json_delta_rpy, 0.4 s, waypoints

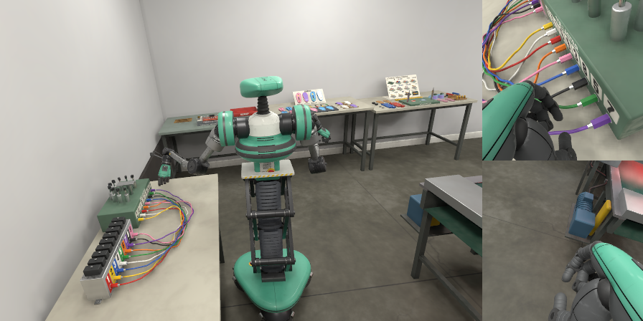R 376 -407 1034, 32 9 -94, -6 -99 -12, 7, tips 18 31 106, 18 63 108, 6 43 74, -10 40 66, -22 39 60. L 187 706 895, 7 34 -94, 99 9 11, 8, tips 18 -31 106, 18 -64 108, 6 -44 74, -10 -40 66, -21 -39 60. Base. Camera -1492 63 1766, 91 5 -40, 1 -100 -9

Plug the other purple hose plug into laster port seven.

{"right": {"position": {"x": 0.2, "y": 0.3, "z": 0.0}, "thumb": {"thumb_x": 0.0, "thumb_y": -0.2, "thumb_z": 0.8}, "index": {"index_x": 0.0, "index_y": -0.2, "index_z": 0.0}, "middle": {"middle_x": 0.0, "middle_y": 0.0, "middle_z": 0.1}, "ring": {"ring_x": 0.0, "ring_y": 0.2, "ring_z": -0.7}, "little": {"little_x": 0.2, "little_y": 0.0, "little_z": 0.1}}, "left": {"position": {"x": 6.9, "y": -38.9, "z": 25.2}, "rotation": {"roll": 0.0, "pitch": 0.1, "yaw": 0.0}, "grip": 0.07, "thumb": {"thumb_x": 0.1, "thumb_y": -0.4, "thumb_z": -0.1}, "index": {"index_x": -0.2, "index_y": 1.5, "index_z": -0.1}, "middle": {"middle_x": 0.0, "middle_y": 0.0, "middle_z": 0.1}, "ring": {"ring_x": -0.1, "ring_y": 0.1, "ring_z": 0.0}, "little": {"little_x": 1.0, "little_y": 0.5, "little_z": -0.8}}}
